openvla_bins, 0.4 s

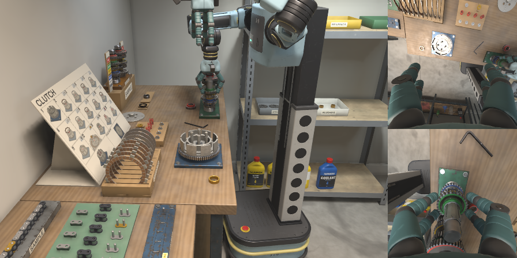R 68 -171 1436, 0 91 42, -100 3 -8, 49, tips 19 -32 130, 19 33 130, -19 33 130, -19 -33 130. L 26 -285 1034, 1 91 42, -11 -42 90, 112, tips 19 66 131, 19 -66 131, -19 -66 131, -19 66 131. Base. Camera 561, 0 -91 -42

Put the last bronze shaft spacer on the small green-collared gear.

129 112 121 128 128 128 119 128 127 129 128 128 129 128 128 129 128 128 129 128 128 128 128 128 128 255 128 128 128 128 128 128 128 128 128 128 128 128 128 128 128
